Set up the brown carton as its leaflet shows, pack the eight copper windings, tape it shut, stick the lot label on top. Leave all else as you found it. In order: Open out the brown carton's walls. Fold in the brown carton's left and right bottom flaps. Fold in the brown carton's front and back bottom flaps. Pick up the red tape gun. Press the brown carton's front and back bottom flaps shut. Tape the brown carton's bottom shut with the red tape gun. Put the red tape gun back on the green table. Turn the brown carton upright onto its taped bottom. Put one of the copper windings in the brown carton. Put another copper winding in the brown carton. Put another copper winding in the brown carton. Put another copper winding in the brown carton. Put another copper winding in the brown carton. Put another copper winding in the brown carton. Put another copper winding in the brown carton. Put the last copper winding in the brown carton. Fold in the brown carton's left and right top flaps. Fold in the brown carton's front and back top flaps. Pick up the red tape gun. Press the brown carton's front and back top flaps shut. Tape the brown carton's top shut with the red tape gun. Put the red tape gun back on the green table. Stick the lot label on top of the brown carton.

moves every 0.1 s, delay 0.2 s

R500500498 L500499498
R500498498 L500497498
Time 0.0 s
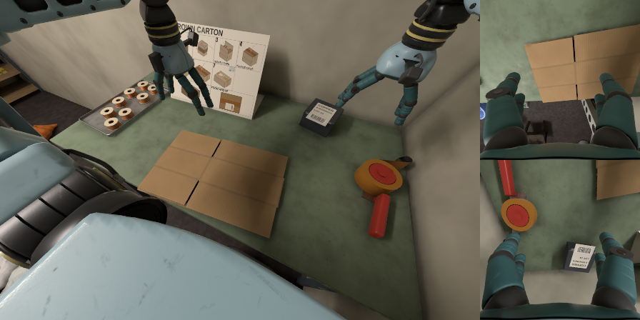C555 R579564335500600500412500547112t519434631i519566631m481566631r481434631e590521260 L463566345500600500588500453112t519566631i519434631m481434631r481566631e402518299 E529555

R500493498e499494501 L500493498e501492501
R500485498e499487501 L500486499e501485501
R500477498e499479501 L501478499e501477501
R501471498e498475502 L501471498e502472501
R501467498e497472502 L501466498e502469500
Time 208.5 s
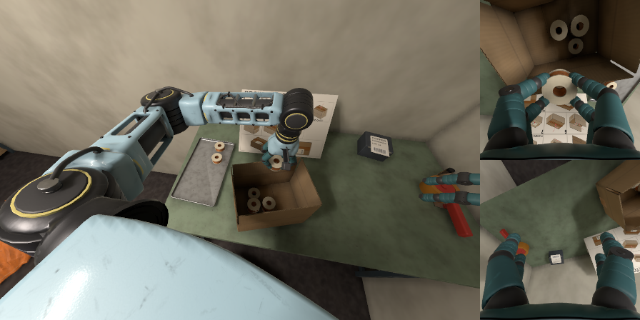C555 R609576279507596527412494547112t518434631i519567631m481566631r481434631e620541192 L533613328498600510400499497026t520520630i519478631m481480631r481520630e460567331 E529554

L501579499e503530489
L498581499e502531487
L497580500e503529486
L497571499e504527486
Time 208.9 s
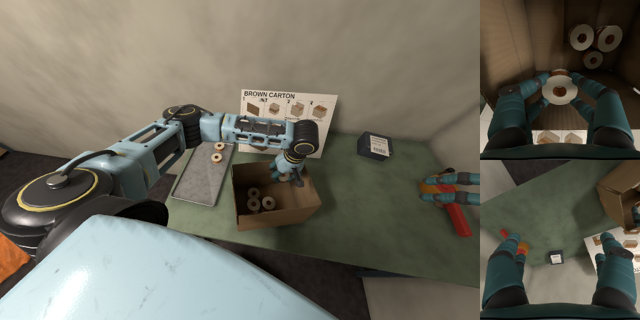C555 R609576279507596527412494546112t518434631i519567631m481566631r481434631e620541192 L538633327497599510401499485026t520520630i519478631m481480631r481520630e463575328 E529554

L497558500e504521488
L497537500t498474488i501541476m501540476r501461476
Li501541476m501540476r501461476
Li501541476m501540476r501461476
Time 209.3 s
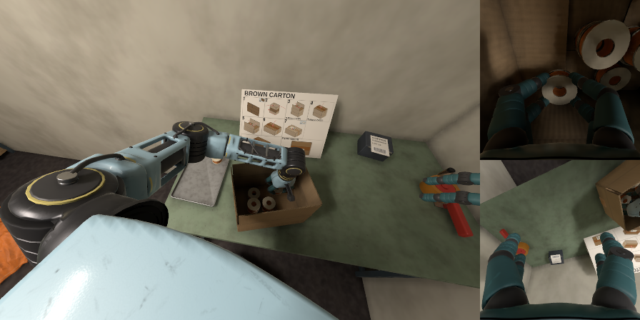C555 R609576279507596527412494546112t518434631i519567631m481566631r481434631e620541192 L538660327497599510401499485026t520520630i519478631m481480631r481520630e466585323 E529554

L497501499i501541476m501540476r501461476
Li501541476m501540476r501462476
Li501541476m501540476r501462476
Lt499486495i501523491m501523491r501478491
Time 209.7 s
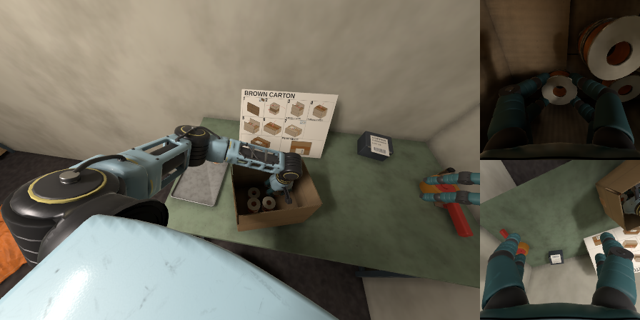C555 R609576279507596527412494546112t518434631i519567631m481566631r481434631e620541192 L538662327498599510401500485026t519520630i519478631m481479631r481520630e465585323 E529554

Lt501500500i500499500m500501500r500500501
L498500500t500502500i500498500m500498500r500502500
Lt500504500i500496500m500496500r500504500
L498499500t499511500i500491500m500490499r500511499
L498498500t499519500i500482500m500482499r500519499
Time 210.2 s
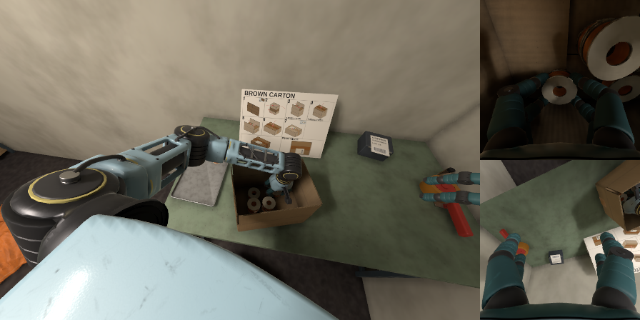C555 R609576279507596527412494546112t518434631i519567631m481566631r481434631e620541192 L538662327498599510401500485030t520522630i519476631m481477631r481522631e465585323 E529554

L498482500t499516500i500486500m500483499r500518499
L499456500t500508501i500492500m500490500r500510500
L499432500m500498500r500503500
L499420500
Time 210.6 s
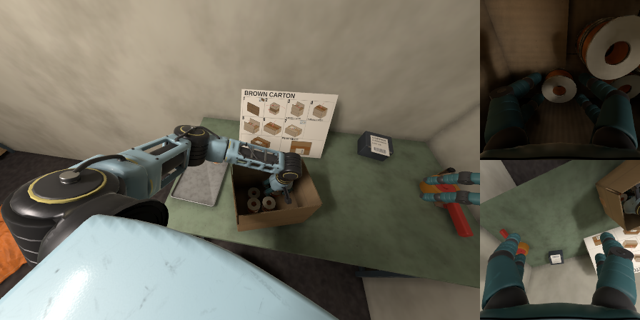C555 R609576279507596527412494546112t518434631i519567631m481566631r481434631e620541192 L538659327498599511401500486062t519539630i519461631m481461631r481539631e464583324 E529554

L498416500e496466515
L498414500e500465513
L489420506499501501500e491465513
L474432516498503501500
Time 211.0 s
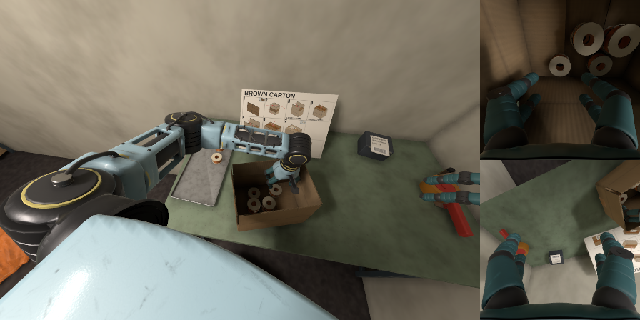C555 R609576279507596527412494546112t518434631i519567631m481566631r481434631e620541192 L538633327499599511401501486062t519539631i519461631m481461631r481540631e462573329 E529554

L455452528498505501500
L440473539497507501500
L430489544497508501500
L427497547497508501500
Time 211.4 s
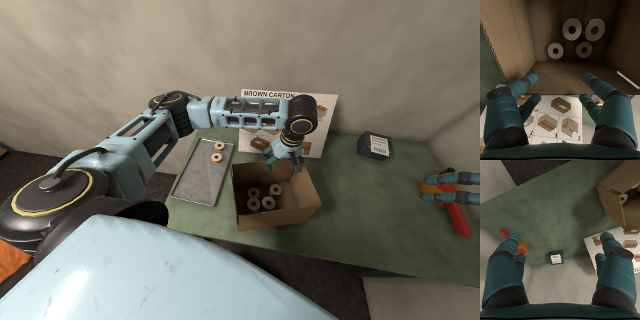C555 R609576279507596527412493546112t518434631i519567631m481566631r481434631e619541192 L529612333499600510401500489062t519539631i519461631m481461631r481540631e450565332 E529554

L426499547497508501500
L427499547497508501500
L427499547497508501500
L427500547497508501500e454486482
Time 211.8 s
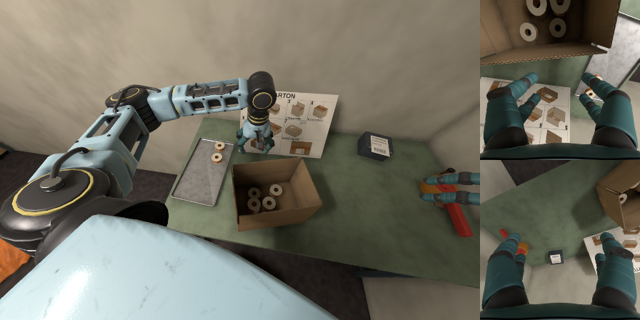C555 R609576279507596527412494546112t518434631i519567631m481566631r481434631e620541191 L509611346500600506400500498062t519539631i519461631m481461631r481540631e434564330 E529554

L430506546498508501500
L434517543498507500500
L447536533498506501500
L466557521499505501500
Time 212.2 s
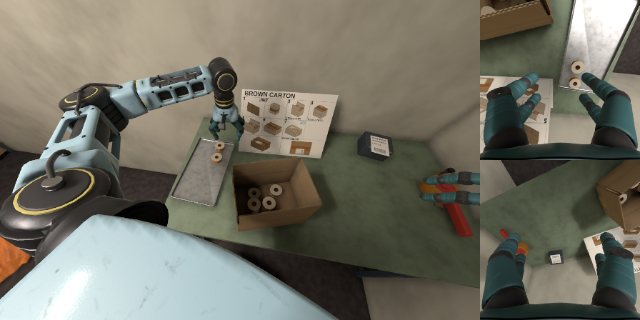C555 R609576279507596527412494546112t518434631i519567631m481566631r481434631e620541192 L485611362500600503400500507062t519539631i519461631m481461631r481540631e417560324 E529554

L484573509
L495582502500503501500
L499581499
L500576498
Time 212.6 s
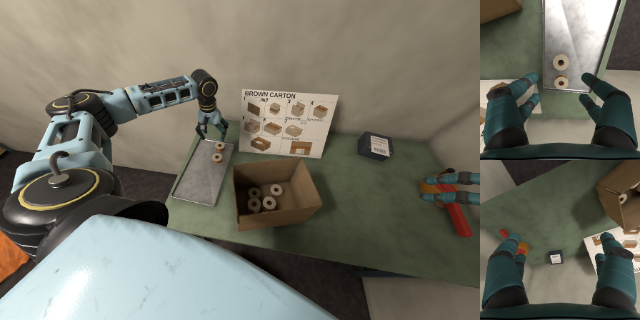C555 R609576279507596527412494546112t518434631i519567631m481566631r481434631e621541192 L471627371500600500401500514062t519539631i519461631m481461631r481540631e413562321 E529554

L500559497
L500535497
L501515497501500499500
hold
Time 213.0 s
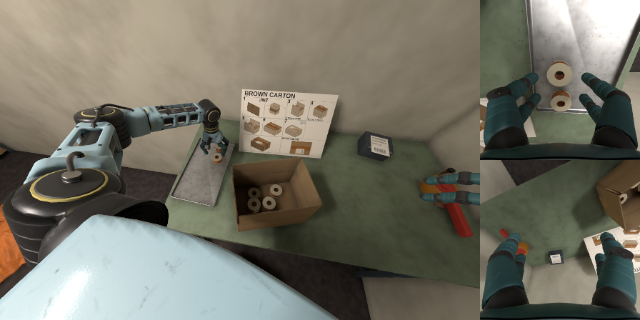C555 R609576279507596527412494546112t518434631i519567631m481566631r481434631e620541191 L470654371499600499401499515062t519539631i519461631m481461631r481540631e419572322 E529554

hold
hold
L500507500t500495500i500505500m500505500r500495500
L500514500
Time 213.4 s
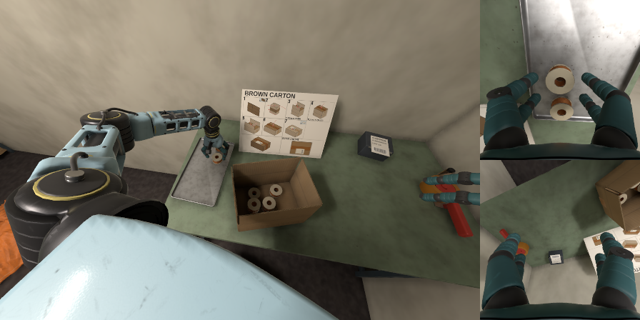C555 R609576279507596527412494546112t518434631i519567631m481566631r481434631e620541192 L471656371500600500401500515062t519539631i519461631m481461631r481540631e419573322 E529554

L500520499i500505500m500505500r500495500e509506502
L499521499t500495500i500505500m500505500r500495500
L499515498t500495500i500505500m500505500r500495500
Lt500495500i500505500m500505500r500495500
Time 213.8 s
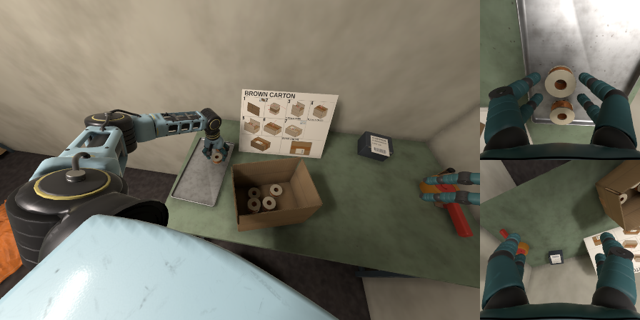C555 R609576279507596527412494546112t518434631i519567631m481566631r481434631e620541192 L471660371500600500401500515054t519535631i519465631m481465631r481536631e420574322 E529554

L499502499t500495500i500505500m500505500r500495500
Lt500494500i500505500m500505500r500495500
Lt500494500i500505500m500505500r500495500
Lt500494500i500505500m500505500r500496500
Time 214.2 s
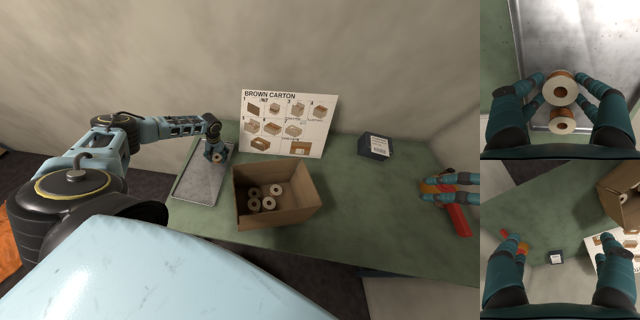C555 R609576279507596527412494546112t518434631i519567631m481566631r481434631e620541192 L471664371500600500401500515042t519528631i519470631m481470631r481530631e422575322 E529554

L500499499t500499500i500505500m500505500r500495500
Li500501500m500505500
Lm500499500r500496500
L499495499t500498499i500501500m500501500r500501500
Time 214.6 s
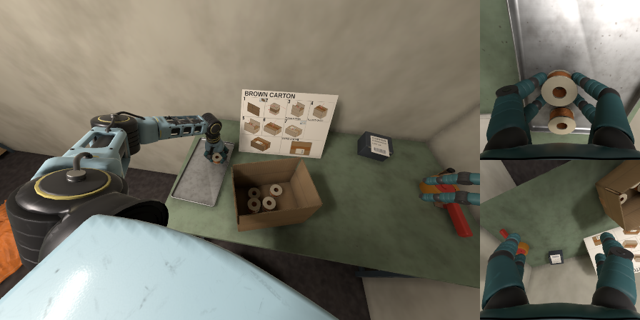C555 R609576279507596527412494546112t518434631i519567631m481566631r481434631e620541192 L471664371500600500401500515035t519525632i519474631m481475631r481525631e422575322 E529554

L499473499t500487496i500518495m500517495r500484496
L500447499t500476491i500534485m500534485r500469486
L500427499t500470486i500543475m500543475r500458476
L500419499500499500500t499472487i500540477r500461477
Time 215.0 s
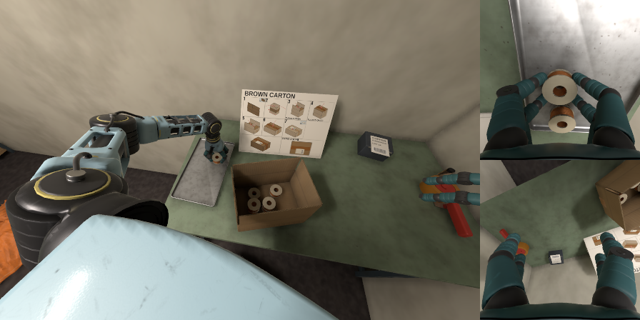C555 R609576279507596527412494546112t518434631i519567631m481566631r481434631e620541191 L471660370500600500401500515029t519522631i519477631m481477631r481522631e419573321 E529554

L500417499m500539476
L501418498500498500500r500463478
L505420493500497500500t498474488m500539477
L512426485501496500500e497480502
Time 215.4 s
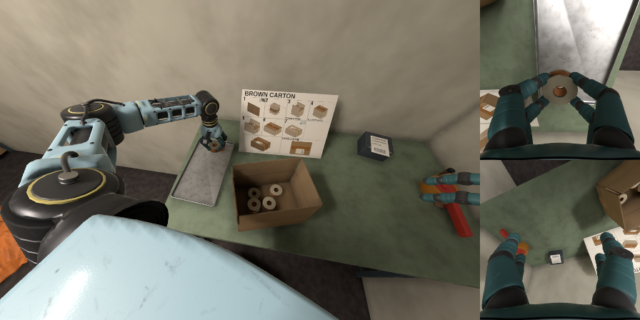C555 R609576279507596527412494546112t518434631i519567631m481566631r481434631e620541192 L471634371500600501401500514026t520521630i519479630m481479630r481520630e413564321 E529554

L526445470502494500500e504486505
L540466455502493500500e509494507
L550485444502491500500e516502510
L554494439503491500500e523506513
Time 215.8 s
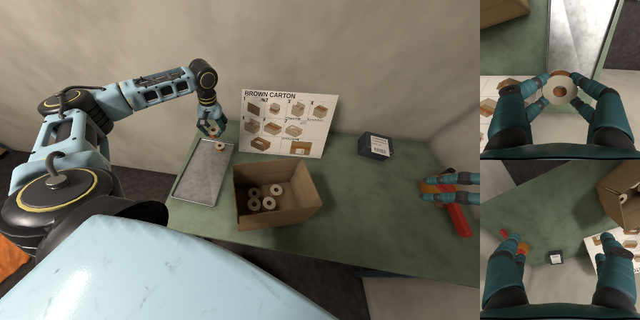C555 R609576279507596527412494546112t518434631i519567631m481566631r481434631e621541191 L476612365500600503400500509026t520521630i519479630m481479630r481520630e412559321 E529554

L554498438503490500500e532508516
L554499437503490500500
L554500437502490500500
L552505439502491499500
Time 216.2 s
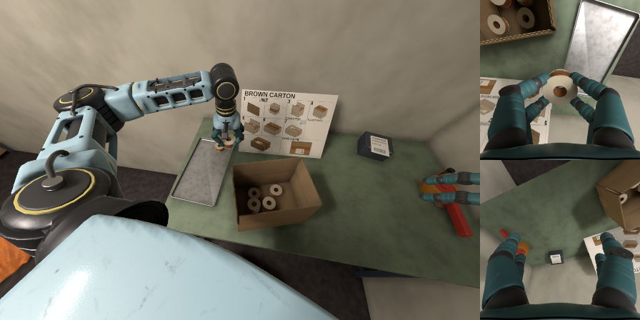C555 R609576279507596527412494546112t518434631i519567631m481566631r481434631e620541192 L494610346499600507400499498026t520521630i519479630m481479630r481520630e421561326 E529554

L544522448502493499500
L533543460502495499500
L519561476501497499500
L508573488e510528493
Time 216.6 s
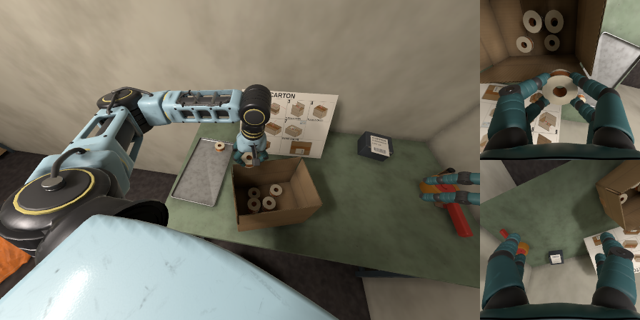C555 R609576279507596527412494547112t518434631i519567631m481566631r481434631e620541192 L510614328498599510401499488026t520521630i519479630m481479630r481520630e437567330 E529554

L501578496e504527491
L498578498e503526490
L498569499
L498556499
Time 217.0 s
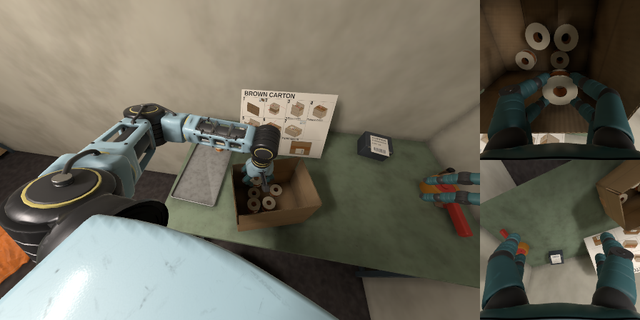C555 R609576279507596527412494546112t518434631i519567631m481566631r481434631e620541192 L514638324498599510401499486026t520521630i519479630m481479630r481520630e440577328 E529554

L498535499
L498517499
hold
Li501539477m501539476r501462477
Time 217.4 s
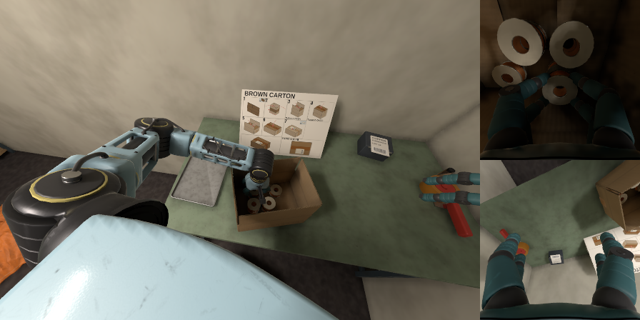C555 R609576279507596527412494546112t518434631i519567631m481566631r481434631e620541192 L514655323498599510401499486026t520521630i519479630m481479630r481520630e441582325 E529554

hold
hold
Lt499486495i501522491m501522491r501479491
L498500500t500500501i500499500m500500501r500501500
Lt500502500i500498500m500498500r500502500
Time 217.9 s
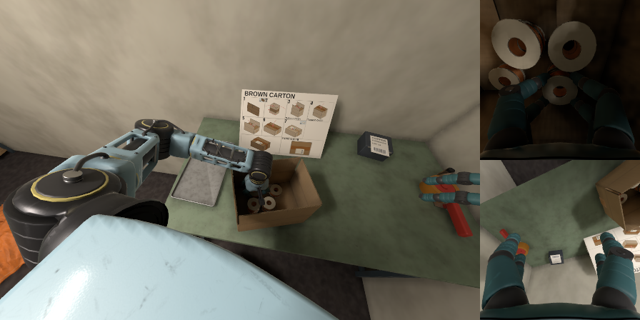C555 R609576279507596527412494546112t518434631i519567631m481566631r481434631e620541192 L514656323499599510401500486026t520521630i519479630m481479630r481520630e441582325 E529554

L498499500t500504500i500496500m500496500r500504500
Lt499511500i500490500m500490499r500511500
L499493500t499518500i500483500m500482499r500519500
L499471500t499514501i500485500r500518500
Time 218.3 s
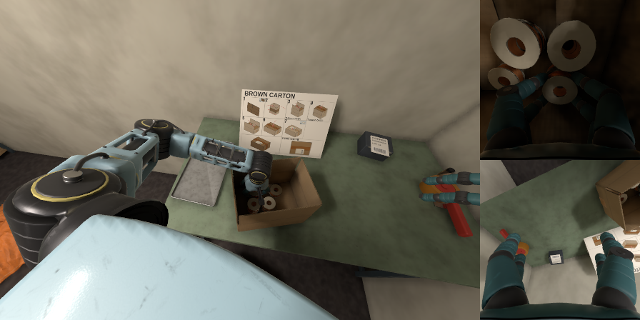C555 R609576279507596527412494546112t518434631i519567631m481566631r481434631e620541192 L514656323499599510401500486036t520526630i519474631m481474631r481525631e441582325 E529554

L499447500t499507500i500491500m500491500r500510500
L499428500i500498500r500502500
L499421500e498470512
L498420502
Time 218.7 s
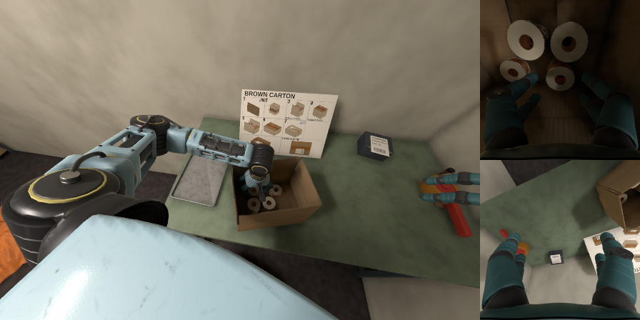C555 R609576279507596527412494546112t518434631i519567631m481566631r481434631e620541192 L514642324499599511401501486062t519539631i519461631m481460630r481540631e439577327 E529554

L494423508
L483438524498503501500
L472457542498505501500
L462477558497507501500
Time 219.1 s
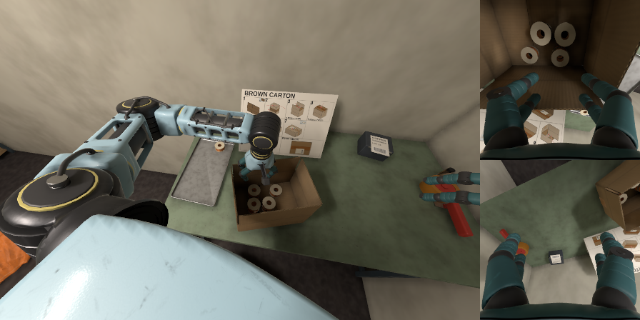C555 R609576279507596527412494546112t518434631i519567631m481566631r481434631e620541192 L513619325499599511401501487062t518539631i519461631m481460631r481539631e438569330 E529554

L458489566497507501500
L456496569497507500500
L456499569498508500500
L456499568498508500500
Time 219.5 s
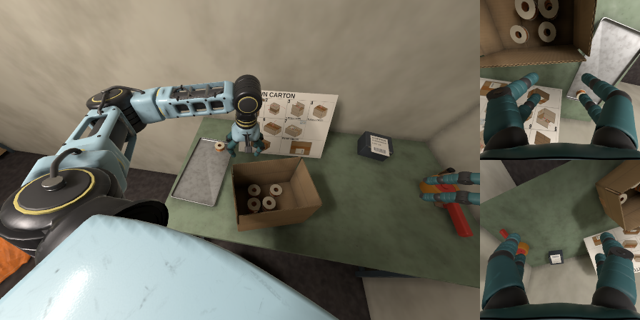C555 R609576279507596527412494546112t518434631i519567631m481566631r481434631e620541192 L500611347499600506400500495062t518539631i519461631m481460631r481539631e425562328 E529554

L456500568498508501500e491492497
L456499568498507501500
L457502568499508500500
L461515562499507500500
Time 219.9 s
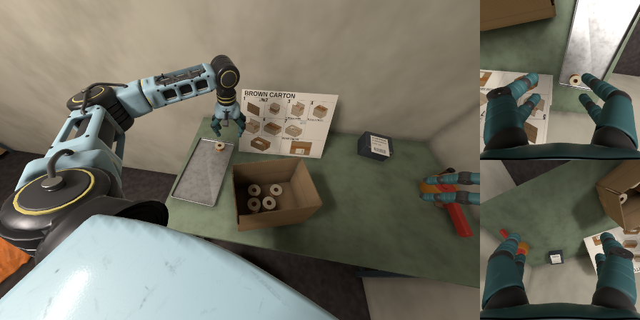C555 R609576279507596527412494546112t518434631i519567631m481566631r481434631e620541192 L485611369500600502400500505062t518539631i519461631m481460631r481539631e421560326 E529554

L466532552499507500500
L477553534500505501500
L488568517501504501500
L496577505
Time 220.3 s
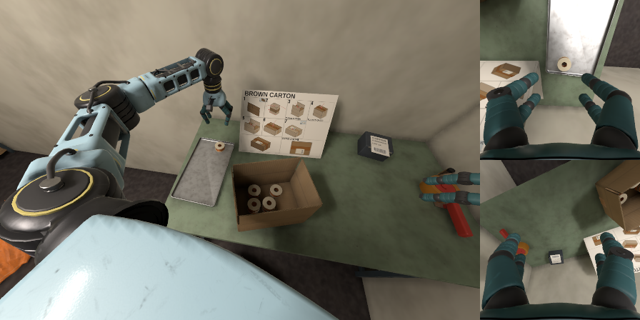C555 R609576279507596527412494546112t518434631i519567631m481566631r481434631e620541191 L474619388501600499401501512062t518539631i519461631m481460631r481539631e426562328 E529554

L499579500501502500500
L499575498e522526500
L500566498
L500544498
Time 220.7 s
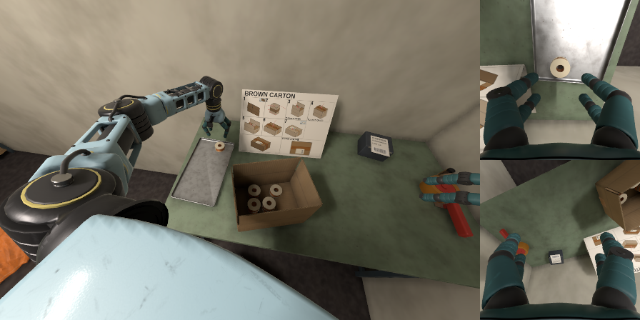C555 R609576279507596527412494546112t518434631i519567631m481566631r481434631e620541191 L472645390500600499401501515062t518539631i519461631m481460631r481539631e432571328 E529554

L500523498
hold
hold
hold
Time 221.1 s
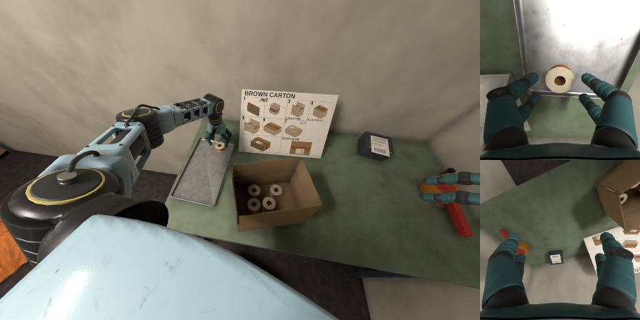C555 R609576279507596527412494546112t518434631i519567631m481566631r481434631e620541191 L472656389500600500401500515062t518539631i519461631m481460631r481539631e435575327 E529554

hold
L500507499t500495500i500505500m500506500r500495500
L500514499
L500520499t500495500i500505500r500495500
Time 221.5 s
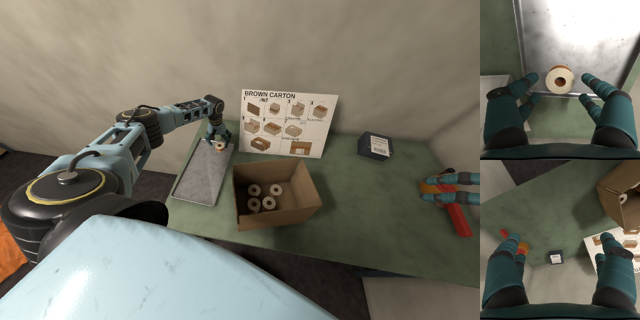C555 R609576279507596527412494546112t518434631i519567631m481566631r481434631e620541191 L472657389500600500401500515062t518539631i519461631m481460631r481539631e435575327 E529554

L499521499t500495500i500505500m500505500r500495500
L499515498t500495500i500505500m500505500r500495500
Lt500495500i500505500m500505500r500495500
Lt500496500i500505500m500505500r500495500
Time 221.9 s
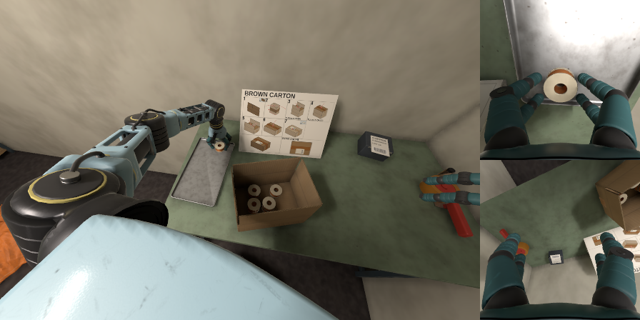C555 R609576279507596527412494546112t518434631i519567631m481566631r481434631e620541191 L472664389500600500401500515048t518531631i519467631m481467631r481533631e440579327 E529554

Lt500496500i500505500m500504500r500495500
Lt500496500i500505500m500504500r500495500
Lt500496500i500505500m500504500r500495500
Lt500496500i500505500m500504500r500495500
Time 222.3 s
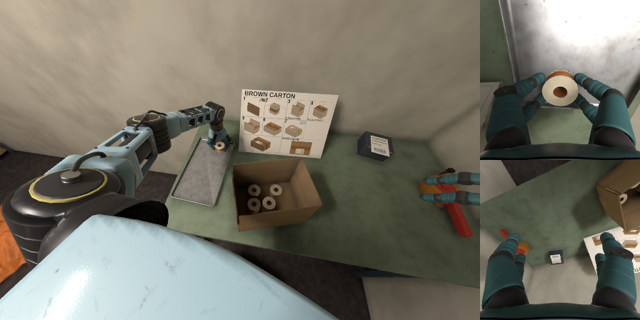C555 R609576279507596527412494546112t518434631i519567631m481566631r481434631e620541191 L472664389500600500401500515038t518527631i519473631m481472631r481528631e440579327 E529554

Lt500496500i500505500m500504500r500495500
Lt500501500i500499500m500504500r500495500
L500495499i500499500m500504500r500495500
L500471499t500495499i500508498m500507499r500493498
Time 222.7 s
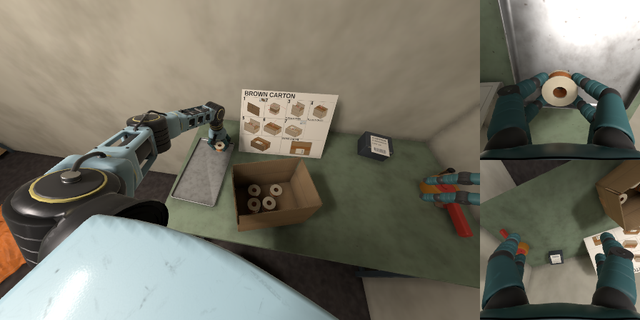C555 R609576279507596527412494546112t518434631i519567631m481566631r481434631e620541191 L472664389500600500401500515032t518524631i519476631m481476631r481523631e440579327 E529554

L500444499t500485495i500523492m500520493r500479492
L500422500t500477492i500534485m500530486r500469485
L499413499500499500500t500475489i500538480m500535481r500465480
L499411498500498500500t500474488i500540477m500537479r500463478e481466504
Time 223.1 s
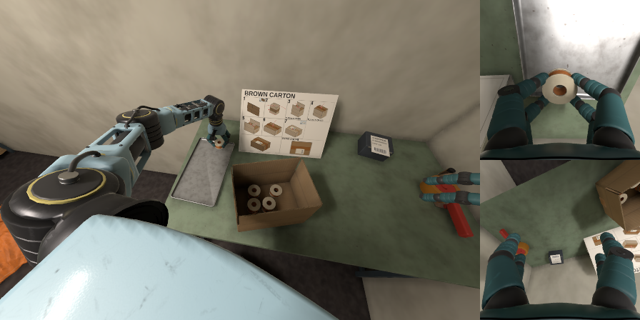C555 R609576279507596527412494546112t518434631i519567631m481566631r481434631e620541191 L473650389500600501401500515029t519522630i519477631m481479630r481520630e432573327 E529554

L501412497t500473487i500542475m500538477r500462476e486467503
L511419488500497500500t499474488r500462477
L523430476501496500500
L539452460501494500500
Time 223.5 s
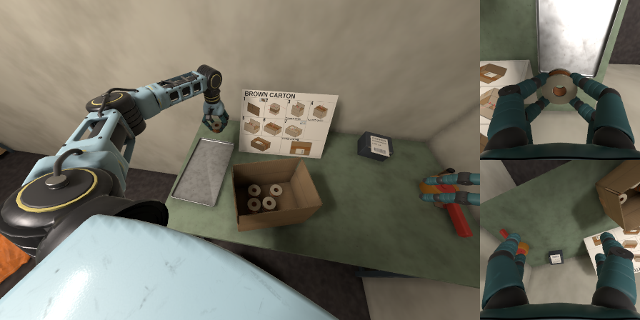C555 R609576279507596527412494546112t518434631i519567631m481566631r481434631e620541191 L473622389500600502401500513027t519521629i519478631m481480630r481519630e426562328 E529554

L551473448501493500500
L558490441501493500500
L561497438502493500500e521504507
L562499437502493500500e527505508
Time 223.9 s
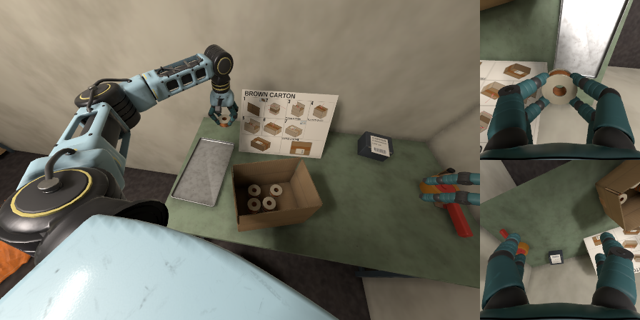C555 R609576279507596527412494546112t518434631i519567631m481566631r481434631e620541191 L486610377500600504400500507027t519521629i519478631m481480630r481519630e425560328 E529554

L562499437502493500500e535505509
L562498437502493499500e543506509
L563499436502493499500e548508507
L562499437502493499500e555506505
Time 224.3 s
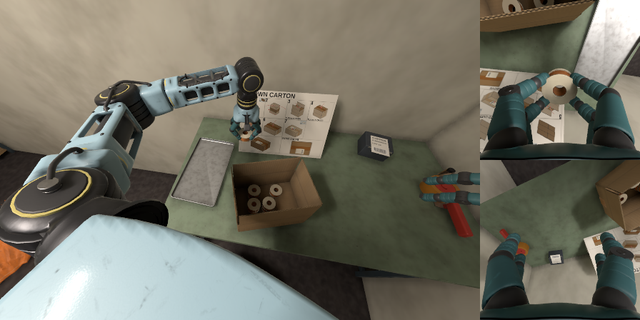C555 R609576279507596527412494546112t518434631i519567631m481566631r481434631e620541191 L507610357499600507400499498027t519521629i519478631m481480630r481519630e432561330 E529554

L561502438502493499500
L555515444502494499500
L546533452501495499500
L529555468
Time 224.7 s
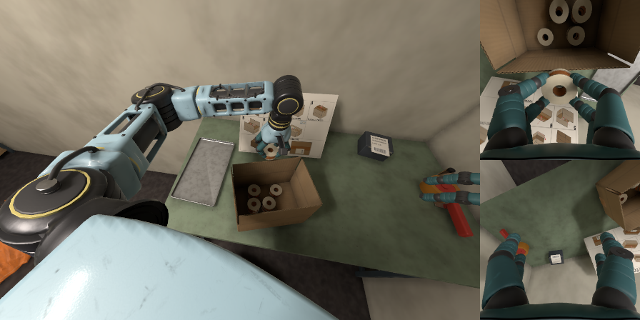C555 R609576279507596527412494547112t518434631i519567631m481566631r481434631e620541192 L530611335498599510401499489027t519521629i519478631m481480630r481519630e455564332 E529554

L514571483500498499500
L503582494
L498584498e503531487
L497576499
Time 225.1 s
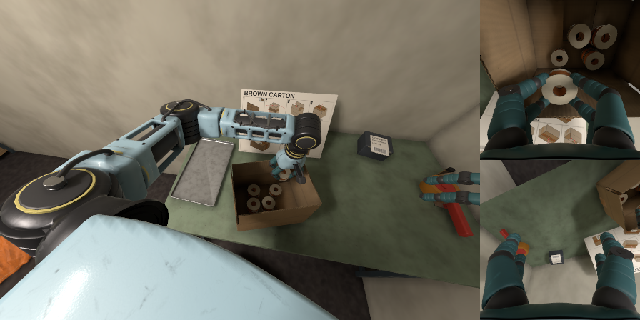C555 R609576279507596527412494546112t518434631i519567631m481566631r481434631e620541192 L538632327498599510401499486027t519521629i519478631m481480630r481519630e463574328 E529554

L497562499
L497539500
L497519500
Li501542475m501538477r501463478
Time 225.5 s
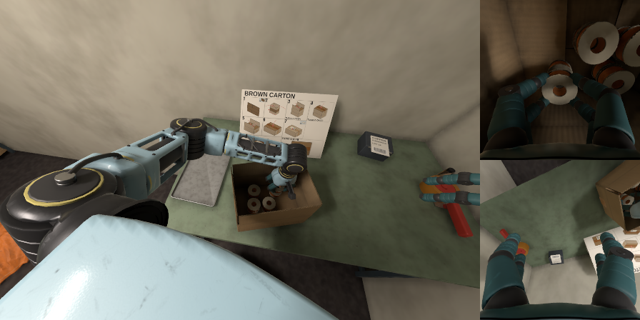C555 R609576279507596527412494546112t518434631i519567631m481566631r481434631e620541191 L538655326498599510401499486027t519521629i519478631m481480630r481519630e464582324 E529554

hold
hold
hold
Lt500486496i501523491m501521492r501479492
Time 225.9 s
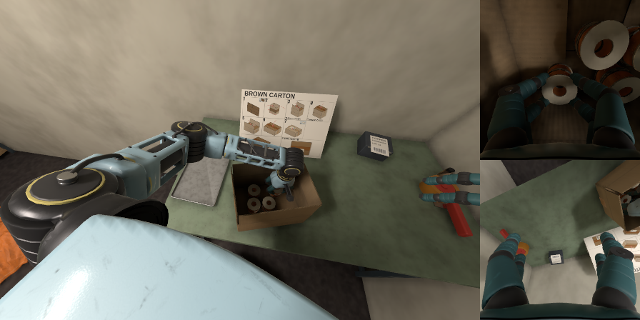C555 R609576279507596527412494546112t518434631i519567631m481566631r481434631e620541192 L538656327499599510401500486027t519521629i519478631m481480630r481519630e464583324 E529554

Lt500499500i500499500m500499500r500499500
L498500500t500502500i500498500m500498500r500502500
L498499500t500504500i500496500m500496500r500504500
Lt499511500i500491500m500490500r500513500
L499493500t499519501i500484500m500482500r500520500
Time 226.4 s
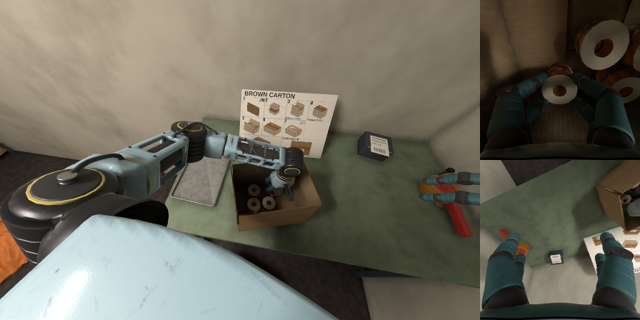C555 R609576279507596527412494546112t518434631i519567631m481566631r481434631e620541192 L538656327499599510401500486032t519523630i519475631m481477631r481521631e464583324 E529554

L499472500t499514501i500487500m500483500r500519500
L499447500t500507501i500492500m500490500r500510500
L498428500i500498500m500497500r500503500
L498421500m500501500r500499500e498468514
